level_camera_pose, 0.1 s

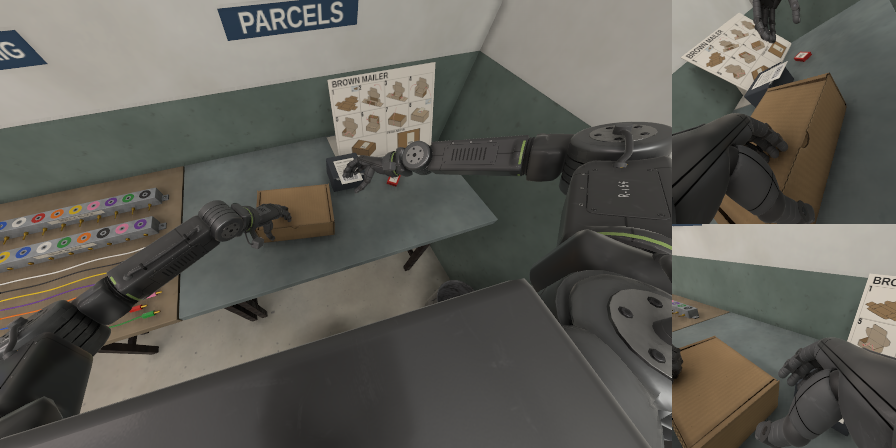R 47 496 448, -57 79 -23, -48 -9 87, 50, tips 13 8 104, 18 70 106, 3 70 106, -10 71 102, -23 72 92. L -165 572 337, 11 99 3, -54 8 -84, 60, tips 12 -3 105, 17 -75 105, 3 -76 105, -11 -76 102, -23 -77 91. Base. Head -16 58. Camera 662, 0 85 52, 100 0 0
R512624362443579477452491587050t500500500i500500500m500500500r500500500l500500500 L459643334511599503446508416060t500500500i500500500m500500500r500500500l500500500 B500500500 E500500

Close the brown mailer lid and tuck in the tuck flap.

Rr500501500 L459636334510599503446508416059m501501500r500499500
